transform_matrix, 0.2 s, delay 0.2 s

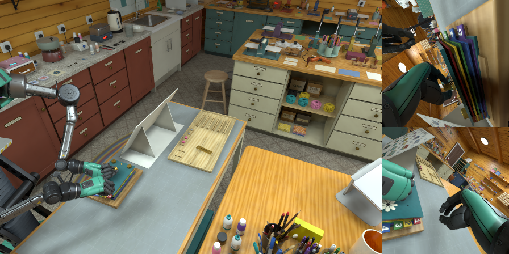R 551 10 132, 32 27 -91, 66 62 42, 3, tips 15 38 124, 23 56 126, 6 56 126, -10 40 66, -21 39 60. L 498 170 87, 54 77 -34, -82 58 0, 7, tips 15 -32 124, 16 -63 126, 7 -44 67, -10 -42 59, -21 -41 53. Base. Camera 988 -568 977, -12 78 -61, 99 17 1
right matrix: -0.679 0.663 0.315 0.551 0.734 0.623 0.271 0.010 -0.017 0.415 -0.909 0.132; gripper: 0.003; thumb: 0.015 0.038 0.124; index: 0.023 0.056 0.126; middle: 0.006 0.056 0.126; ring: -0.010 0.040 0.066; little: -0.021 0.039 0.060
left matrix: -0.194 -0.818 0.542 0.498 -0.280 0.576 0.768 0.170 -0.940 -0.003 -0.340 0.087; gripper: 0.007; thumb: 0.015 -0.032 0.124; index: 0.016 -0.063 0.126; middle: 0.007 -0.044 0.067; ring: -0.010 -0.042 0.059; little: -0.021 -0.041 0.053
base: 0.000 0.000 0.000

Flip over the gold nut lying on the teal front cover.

right matrix: -0.679 0.663 0.316 0.551 0.734 0.623 0.271 0.010 -0.017 0.415 -0.910 0.132; thumb: 0.015 0.037 0.125; index: 0.023 0.055 0.125; middle: 0.006 0.055 0.126; ring: -0.010 0.041 0.066
left matrix: -0.194 -0.817 0.542 0.498 -0.280 0.576 0.768 0.170 -0.940 -0.003 -0.341 0.082; gripper: 0.000; thumb: 0.015 -0.036 0.123; index: 0.017 -0.056 0.124
